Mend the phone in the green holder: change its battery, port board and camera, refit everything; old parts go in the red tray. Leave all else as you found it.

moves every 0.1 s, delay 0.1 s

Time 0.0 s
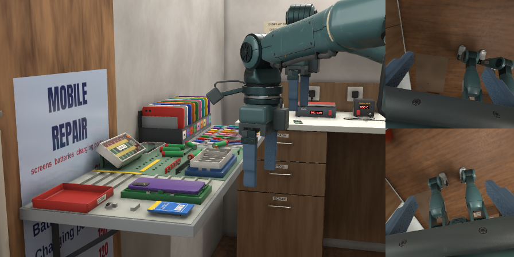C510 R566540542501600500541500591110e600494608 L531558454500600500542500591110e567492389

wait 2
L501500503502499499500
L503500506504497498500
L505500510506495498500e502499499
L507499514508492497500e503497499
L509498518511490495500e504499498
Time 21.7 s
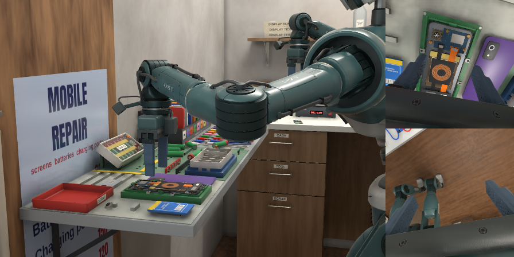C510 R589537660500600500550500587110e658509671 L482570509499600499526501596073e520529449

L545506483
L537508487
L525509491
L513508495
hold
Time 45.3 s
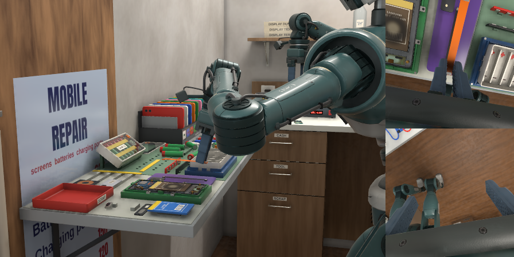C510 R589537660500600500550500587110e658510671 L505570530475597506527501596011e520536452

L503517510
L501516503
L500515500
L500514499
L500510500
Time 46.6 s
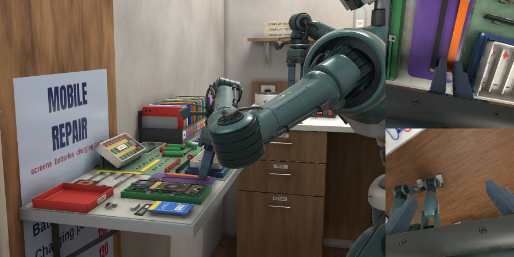C510 R589537660500600500550500587110e658510671 L506580533475596507527501596011e520542457

L500500500500500500510
L500500500500500500506
hold
hold
L500497500
L500490500
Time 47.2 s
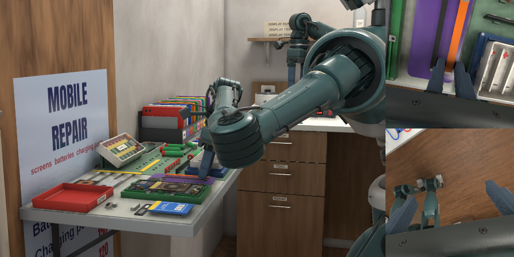C510 R589537660499600500550500587110e658510671 L506580533475597507527501596017e520542457

L498483497500500499540
L494481489499500497540
L488483479499500495540
L483489470498500493534
L479494464497500492500
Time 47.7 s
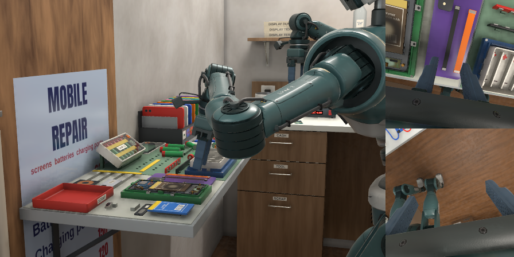C510 R589537660499600500550500587110e658510671 L503572527480598506527500596041e520537453

L478498463497500492500
L479501463498500492500
L481505466498500492500
L484508472498500493500
L489510482498499494500
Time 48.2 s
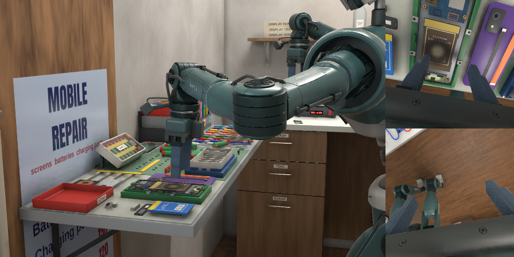C510 R589537660499600500550500587110e658510671 L492572509495600502527500596061e527527442

L495509490498499496500
L499506497
hold
L500500500
hold
L500501500
L500505500
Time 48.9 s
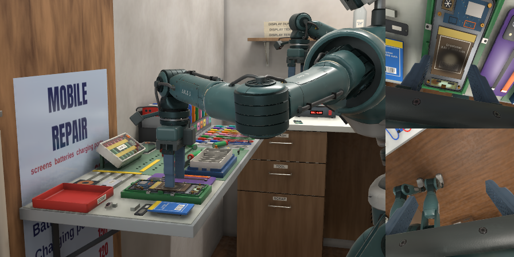C510 R589537660499600500550500587110e658510671 L490575505500600500526500596061e528526441

L500508500
L499508500
L499505500
L500503500
hold
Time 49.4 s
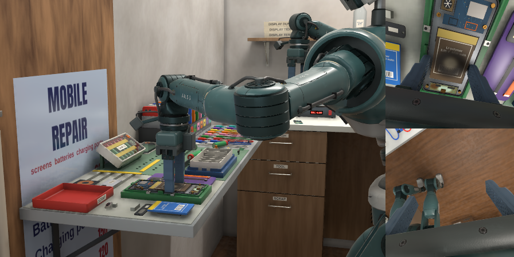C510 R589537660499600500550500587110e658510671 L490578505500600500526500596061e528527441

hold
L500502500500501500489
hold
hold
hold
hold
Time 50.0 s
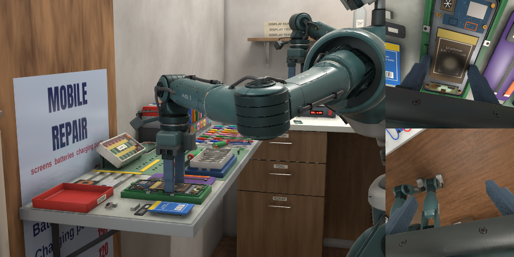C510 R589537660499600500550500587110e658510671 L490578505499600500527500596060e528527441

L500502500
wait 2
L500500500
L500495500
L495489499
L482485497
L467485494
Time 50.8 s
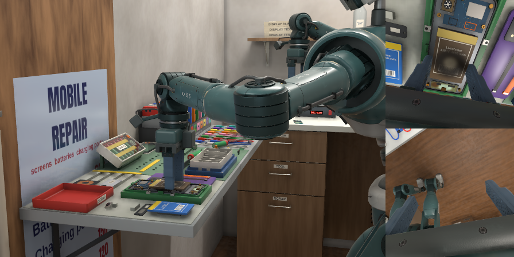C510 R589537660500600500550500587110e658510671 L489576505500600500527500596055e528527441

L455490492499499499500
L449494491
L447497491
L446499490
L446502490
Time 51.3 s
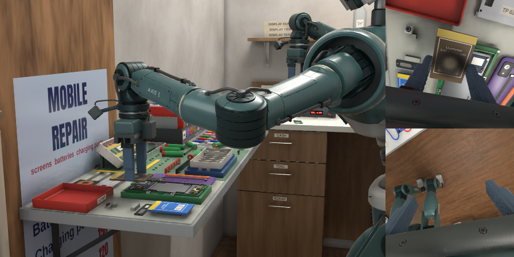C510 R589537660499600500550500587110e658510671 L466571500501600500526500597055e519532452

L447504491
L451506492
L459507493
L472509494
L484508497
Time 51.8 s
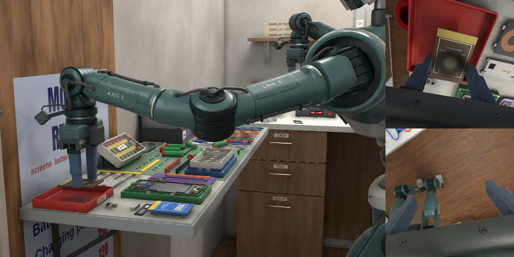C510 R589537660499600500550500587110e658510671 L440573496501600500526500597055e508532471

L493505498
hold
hold
hold
L499510501
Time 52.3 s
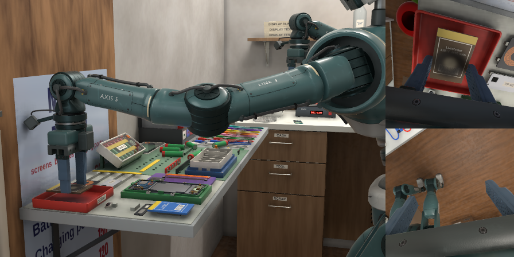C510 R589537660499600500550500587110e658510671 L436575495500600500526500597055e507531475

L499518501500500501500
L499516501
L500508500
L500503500
hold
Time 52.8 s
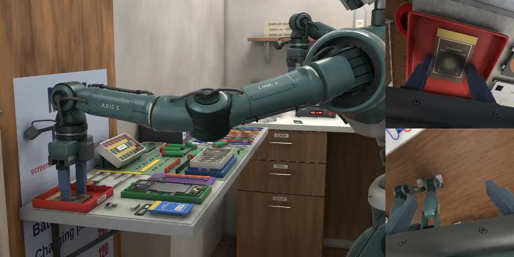C510 R589537660499600500550500587110e658510671 L435581495499600500526500597055e507533475

hold
L500500500500500500500
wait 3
L500500500500500500510
L500500500500500500505
hold
hold
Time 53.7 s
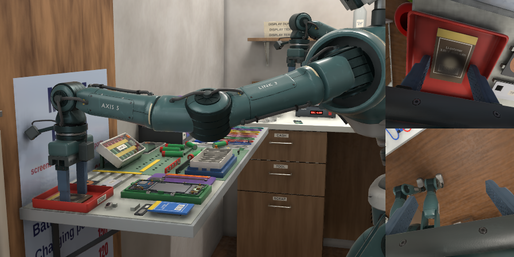C510 R589537660499600500550500587110e658510671 L435581495499600500526500597064e507534475

L500497500
L500487500
L504480498
L515480494
L528486490
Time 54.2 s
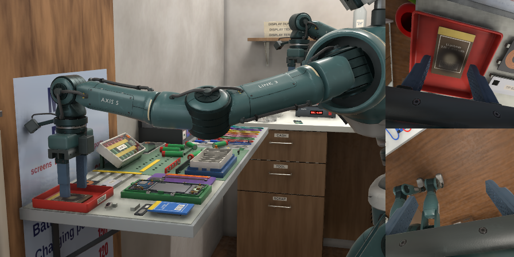C510 R589537660499600500550500587110e658510671 L436576495499600500526500597060e507532474

L538490487
L544494485
L546496484
L547498484
L547500484
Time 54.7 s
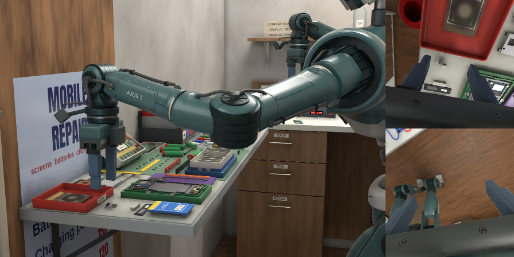C510 R589537660500600500550500587110e658510671 L456571488498600499526501596060e520532452

L546501484
L546502484
L546503485
L543505486e533450482
L535507489e526464490
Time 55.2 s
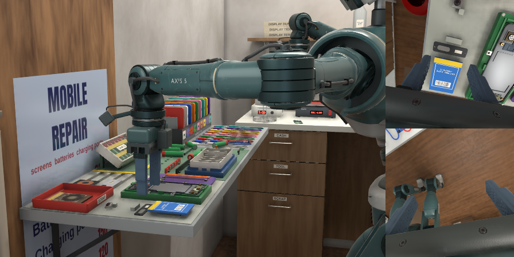C510 R589537660500600500550500587110e658510671 L480572480499600499526501596060e538511433

L523509492
L513509495500501499500
L505504498
hold
hold
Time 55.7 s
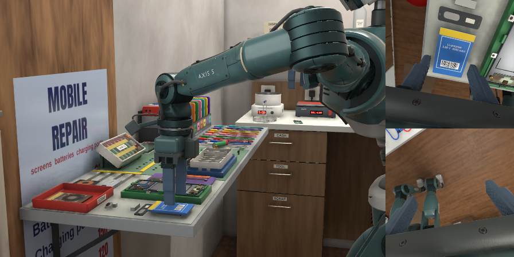C510 R589537660500600500550500587110e658510671 L492575476500600499527501596060e546499430

L500507501
L500514502
L500513502
L500507500
L500503500
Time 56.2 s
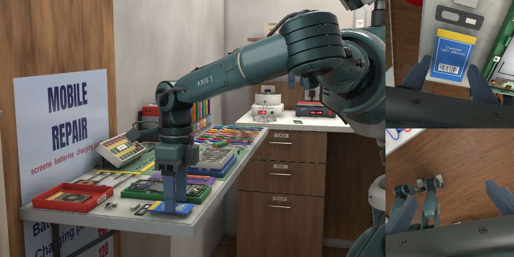C510 R589537660499600500550500587110e658510671 L492580477500600499527501596060e545501430

L500501500
hold
hold
L500500500500500500491
hold
hold
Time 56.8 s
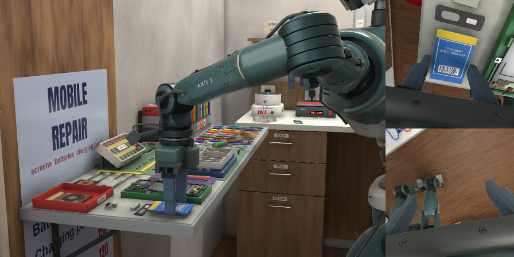C510 R589537660499600500550500587110e658510671 L492580477500600499527501596056e544501430

hold
L500495500
L500487500
L500481507
L499480518
L498484532
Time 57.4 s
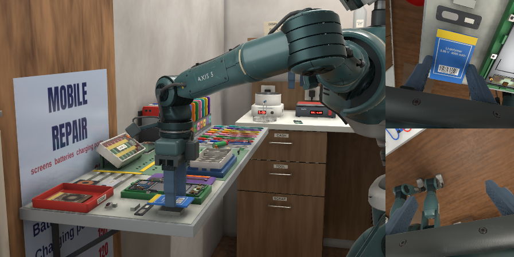C510 R589537660499600500550500587110e658510671 L492576478500600499527501596055e545500430

L497491543
L497498547
L497504545
L498508535
L499511522
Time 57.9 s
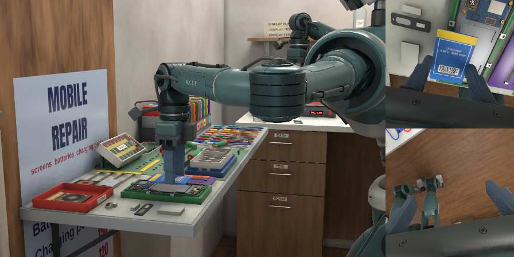C510 R589537660500600500550500587110e658510671 L490572499500600499527501596055e532522437

L500509511
L500505504
L500501501501500500500
hold
hold
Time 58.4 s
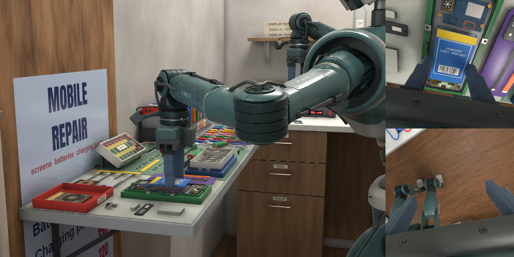C510 R589537660499600500550500587110e658510671 L490575505500600499527501596055e528529441

L500504500
L500508500
L500509500
L500506500
L500503500
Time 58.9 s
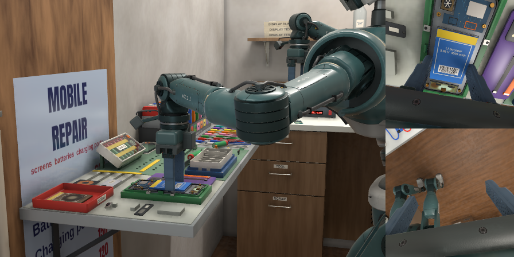C510 R589537660499600500550500587110e658510671 L490578505500600500527500596055e528529441

hold
hold
L500501500500500499510
L500500500500500500505
hold
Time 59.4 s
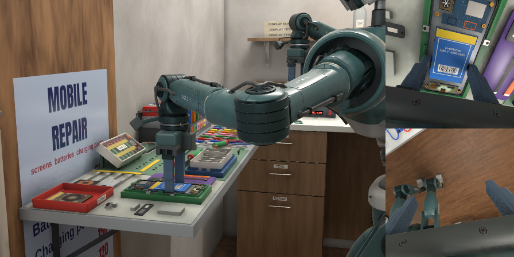C510 R589537660499600500550500587110e658510671 L490578505500600500527500596064e528529441

L500500500500500500500
hold
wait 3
L500496500
L501492499500500500460
L508489497500500500460
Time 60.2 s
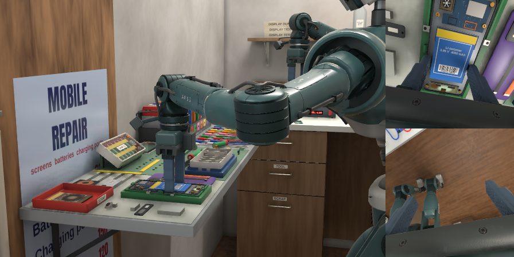C510 R589537660499600500550500587110e658510671 L490577505500600500527500596060e528529441

L517490495500500500460
L523494494500500500465
L525499493
L519503495
L511505497
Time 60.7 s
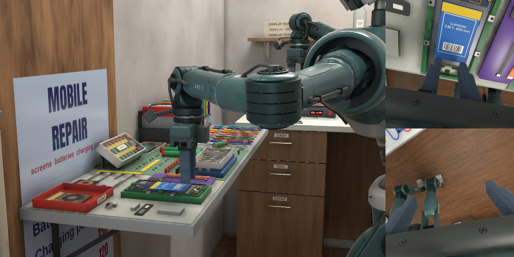C510 R589537660499600500550500587110e658510671 L499574502500600499527501596022e533520436

L505504498
hold
hold
hold
L500505501
L500509501
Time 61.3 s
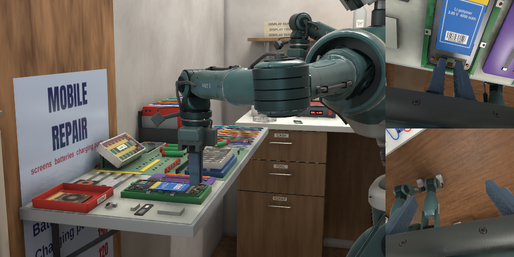C510 R589537660499600500550500587110e658510671 L502575501500600499527501596014e535517435

L500509501
L499506500
L500503500
hold
hold
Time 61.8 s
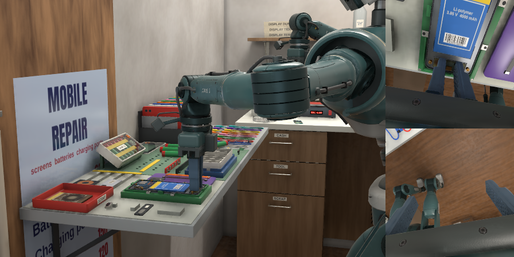C510 R589537660499600500550500587110e658510671 L502578502500600499527500596014e534518435

L500502500500500500492
hold
hold
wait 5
L500499500
L500494500
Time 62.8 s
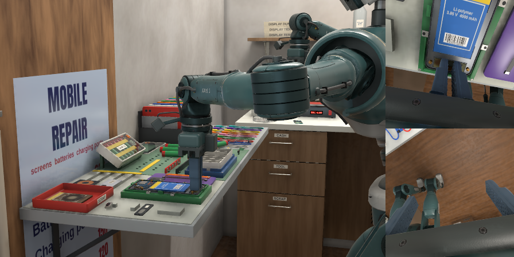C510 R589537660499600500550500587110e658510671 L502578502500600499527501596008e534518435

L492488499
L478485498
L464486498
L454490497
L448495496e480525522
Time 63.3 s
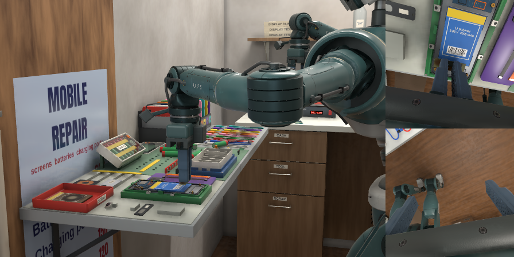C510 R589537660499600500550500587110e658510671 L493573501500600500527500596008e532522437

L446498496499500500500e478523527
L446500496e476519531
L446503497
L448504496
L452506496
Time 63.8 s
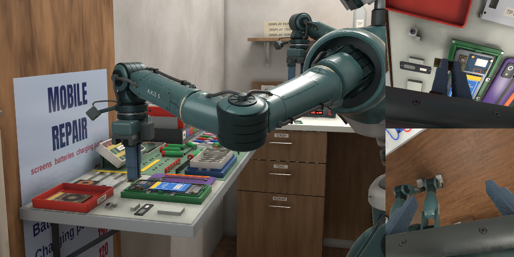C510 R589537660499600500550500587110e658510671 L465571499501600500527500596008e520534452

L461508497
L474510498499500501500
L486508499
L494504499
hold
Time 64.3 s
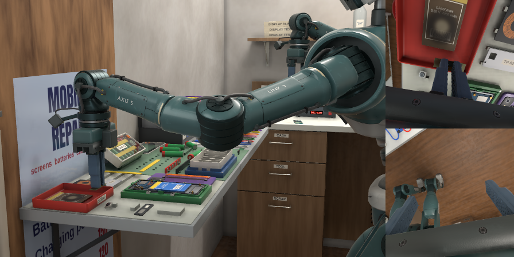C510 R589537660499600500550500587110e658510671 L448575498501600500527500596008e512536464

L500500500
hold
L500506500
L500515500
L500518500
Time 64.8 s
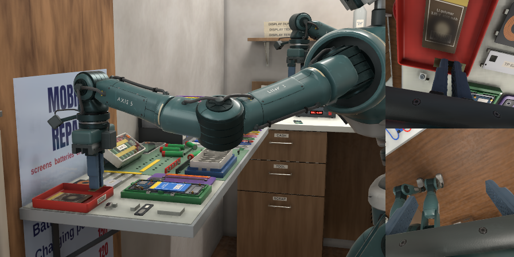C510 R589537660499600500550500587110e658510671 L447576498500600499527501596008e512536464

L500513500
L500506500
hold
hold
L499501500
hold
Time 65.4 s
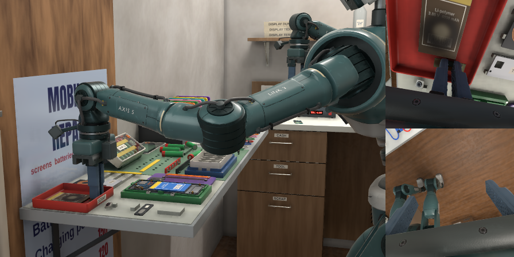C510 R589537660499600500550500587110e658510671 L447581498500600499527501596008e513538464

hold
hold
L500500500
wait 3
L500500500500500500506
hold
hold
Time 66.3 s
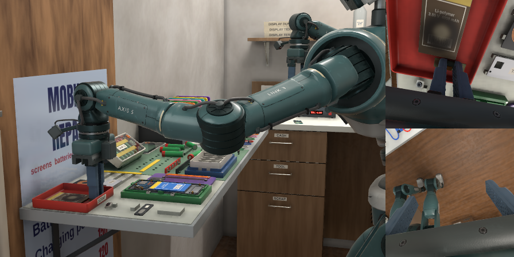C510 R589537660499600500550500587110e658510671 L447581498500600499527501596014e513538465

L500494500
L501485500
L501477500
L501474500
L506477508
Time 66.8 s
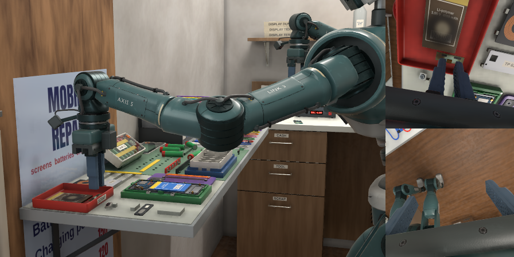C510 R589537660499600500550500587110e658510671 L447574498500600499527501596014e512536464

L515484521
L525490536e500499500
L533493548e499496501
L538495554500499500500e496493505
L540496556e493492511
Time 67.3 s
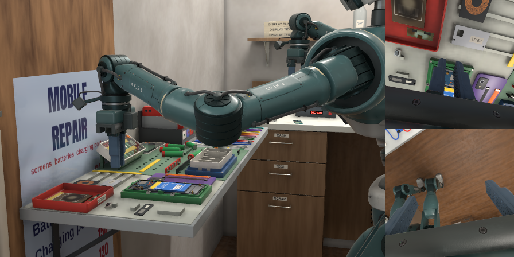C510 R589537660500600500550500587110e658510671 L459567514499600499527501596014e511534465

L540498555e491493517
L540498556e490494522
L540499556501499500500e489495528
L540499555e489492531
L540499555e490494536
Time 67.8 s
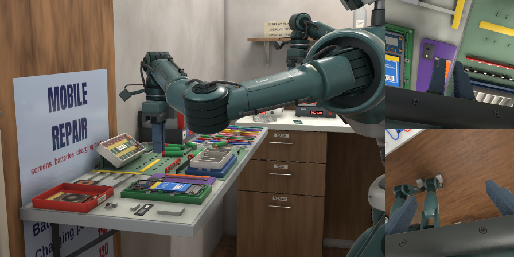C510 R589537660500600500550500587110e658510671 L480566544499600499525501597014e507530475

L539499555e491492541
L539501555501499499500e494495544
L539501554e497498548
L540501554e500496551
L540501555e503490553
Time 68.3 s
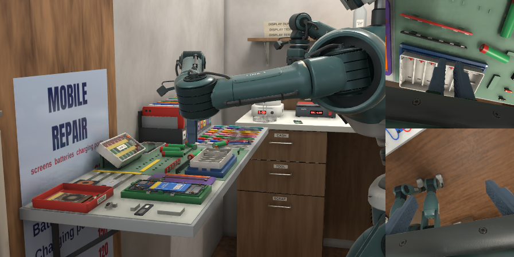C510 R589537660500600500550500587110e658510671 L501566573500600499524501597014e502527498

L539501554e508492554
L540502554500499500500e514498557
L540502554e519499556
L540503554e524499555
L539504552e528497553
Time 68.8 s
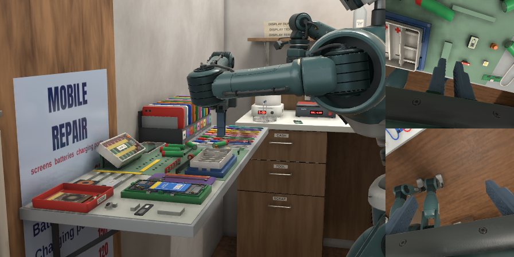C510 R589537660500600500550500587110e658510671 L522567602500600498523502597014e508524528

L536505549501499500500
L531506543
L523508532
L513511519
L505515508
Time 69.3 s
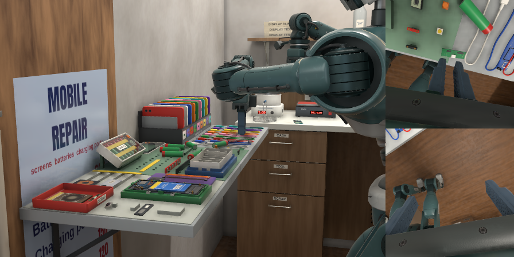C510 R589537660500600500550500587110e658510671 L538571625500600499522501597014e523524551

L500514502
L499510499
L500505499
L500502500
hold
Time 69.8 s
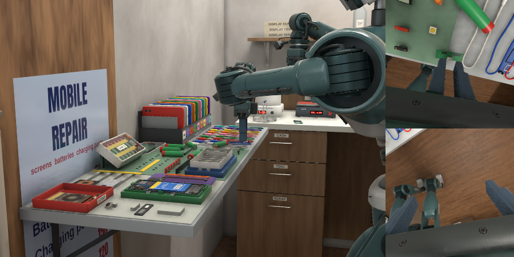C510 R589537660499600500550500587110e658510671 L539576626500600499522501597014e525527553

hold
L500501500
L498510500500499500500
L497519500
L498518499500499500500
L499510500
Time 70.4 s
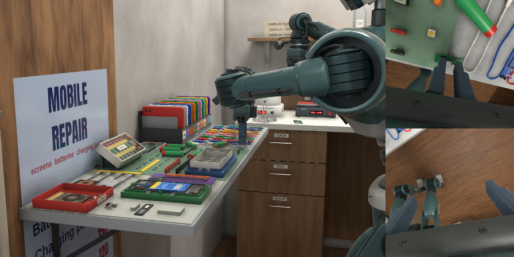C510 R589537660499600500550500587110e658510671 L538580626500600499521501598014e525529553

L500503500
hold
hold
L500501500500500500493
hold
hold
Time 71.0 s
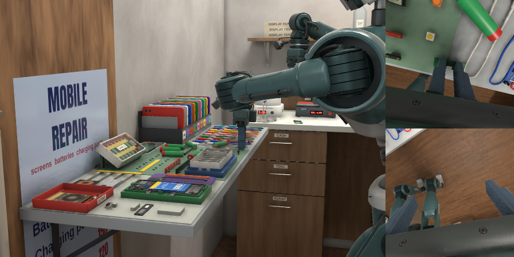C510 R589537660499600500550500587110e658510671 L538582626500600499521501598013e526530552

hold
L500500498
L499499495
L498493495
L499483497
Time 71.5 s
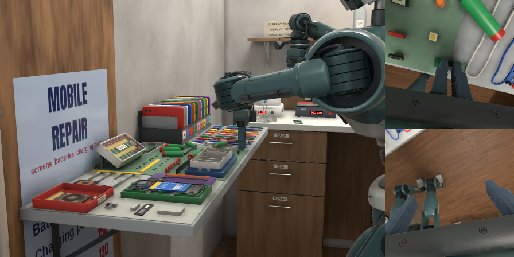C510 R589537660499600500550500587110e658510671 L537582624500600499521501598008e525530552

L500475499
L501473500e498483502
L498478492
L493483478
L487489461
